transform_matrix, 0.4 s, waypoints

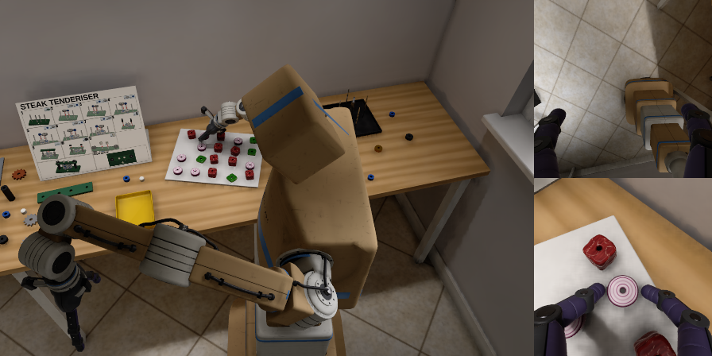R 332 -662 26, 48 -34 -81, -58 -82 0, 40, tips 0 -28 146, 0 29 147. L 483 256 421, 0 0 -100, 0 -100 0, 126, tips 0 75 146, 0 -74 147. Base. Camera 124 649 1336, -2 -64 -77, -100 2 1
right matrix: 0.660 -0.579 0.478 0.332 -0.469 -0.815 -0.340 -0.662 0.587 0.000 -0.810 0.026; gripper: 0.040; thumb: 0.000 -0.028 0.146; index: 0.000 0.029 0.147
left matrix: 1.000 -0.001 -0.003 0.483 -0.001 -1.000 0.001 0.256 -0.003 -0.001 -1.000 0.421; gripper: 0.126; thumb: 0.000 0.075 0.146; index: 0.000 -0.074 0.147
base: 0.000 0.000 0.000

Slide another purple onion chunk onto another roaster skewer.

right matrix: 0.652 -0.591 0.475 0.332 -0.480 -0.807 -0.345 -0.663 0.587 -0.003 -0.809 0.026; gripper: 0.018; thumb: 0.000 -0.021 0.146; index: 0.000 0.021 0.147
left matrix: 1.000 -0.001 -0.002 0.482 -0.001 -1.000 0.000 0.256 -0.002 0.000 -1.000 0.421
base: 0.000 0.000 0.001
